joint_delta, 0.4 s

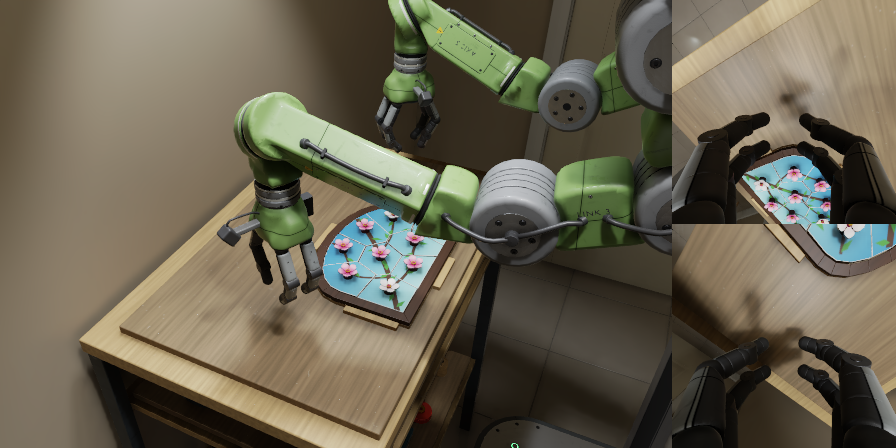R joints 3 -11 57 69 115 154 69, 485 -216 942, -1 0 -100, 73 69 0, 32, tips 18 -24 147, 18 24 146, -18 24 146, -18 -24 147. L joints 7 -17 74 51 127 139 -90, 492 248 944, -1 -1 -100, 87 -49 0, 32, tips 19 24 146, 18 -24 147, -18 -24 146, -18 24 146. Torso joints 770. Base. Camera 112 830 1566, 36 -71 -60, -90 -44 -2

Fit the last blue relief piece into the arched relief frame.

R545523488493501497506499t500500500i500500500m500500500r500500500 L500499501500499500500501t500501500i500500500m500500500r500500500
